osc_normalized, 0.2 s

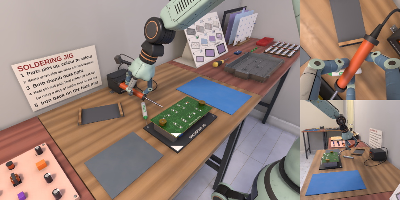R 517 101 917, 36 21 -91, 30 -95 -10, 37, tips 0 -9 140, 28 22 147, -29 20 147. Base. Camera 81 491 1269, 55 -62 -56, -76 -65 -2

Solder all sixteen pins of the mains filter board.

[-0.113, -0.268, 0.032, 0.016, -0.068, -0.004, 0.68, 0.000, 0.000, 0.000, 0.000, 0.000, 0.000, 0.000, 0.000, 0.000, 0.000, 0.000, 0.000]
